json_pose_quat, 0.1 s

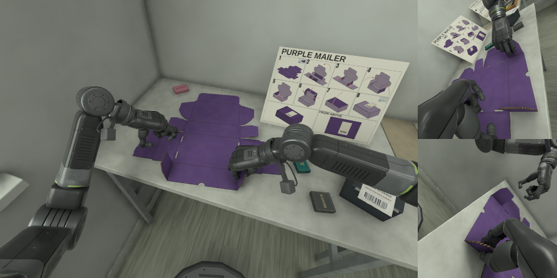R 419 -79 32, 16 0 -99, 10 100 1, 0, tips 16 38 124, 26 51 125, 6 51 124, -10 41 61, -21 39 54. L 481 180 98, 3 -7 -100, -38 92 -7, 30, tips 16 -15 107, 16 -78 107, 6 -44 74, -10 -40 66, -21 -39 59. Base. Head 3 44. Camera 110 4 544, 67 4 -75, 5 -100 0
{"right": {"position": [0.419, -0.079, 0.032], "rotation": [0.078, 0.049, 0.996, 0.002], "gripper": 0.000, "thumb": [0.016, 0.038, 0.124], "index": [0.026, 0.051, 0.125], "middle": [0.006, 0.051, 0.124], "ring": [-0.010, 0.041, 0.061], "little": [-0.021, 0.039, 0.054]}, "left": {"position": [0.481, 0.180, 0.098], "rotation": [0.007, -0.195, 0.980, -0.035], "gripper": 0.030, "thumb": [0.016, -0.015, 0.107], "index": [0.016, -0.078, 0.107], "middle": [0.006, -0.044, 0.074], "ring": [-0.010, -0.040, 0.066], "little": [-0.021, -0.039, 0.059]}, "base": [0.000, 0.000, 0.000], "head": [0.052, 0.768]}

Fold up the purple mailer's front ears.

{"right": {"position": [0.424, -0.089, 0.032], "rotation": [0.078, 0.024, 0.997, 0.004], "thumb": [0.019, 0.071, 0.107], "index": [0.019, 0.036, 0.117], "middle": [0.005, 0.039, 0.117], "ring": [-0.010, 0.042, 0.058], "little": [-0.021, 0.040, 0.053]}, "left": {"thumb": [0.016, -0.016, 0.107], "index": [0.016, -0.077, 0.107], "little": [-0.020, -0.039, 0.059]}}
